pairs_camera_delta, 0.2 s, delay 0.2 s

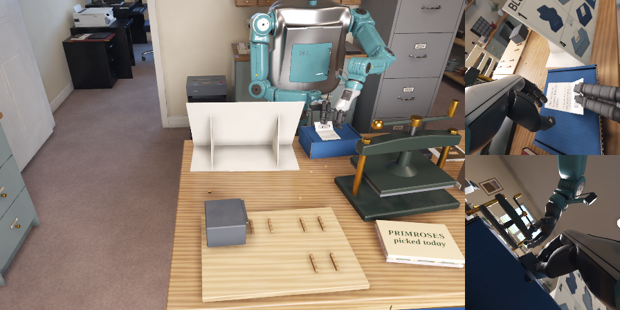R 383 -137 1455, -12 88 -45, 8 -44 -89, 0, tips 15 42 124, 21 53 125, 4 54 125. L 431 -132 1387, 12 74 66, 57 -60 56, 33, tips 15 -23 125, 21 -70 125, 4 -71 125. Base. Camera 755, -1 -85 -53

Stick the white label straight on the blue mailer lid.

R: position x=+0 y=+0 z=+0 thumb thumb_x=+0 thumb_y=+7 thumb_z=-3 index index_x=+0 index_y=-5 index_z=-2 middle middle_x=+0 middle_y=-2 middle_z=-1 | L: position x=-28 y=+28 z=+12 rotation rx=+0.0 ry=+0.1 rz=+0.0 grip=-1 thumb thumb_x=+0 thumb_y=+0 thumb_z=+0 index index_x=+0 index_y=+0 index_z=+0 middle middle_x=+0 middle_y=+0 middle_z=+0 | base forward=+0 left=+0 turn_left=+0.0
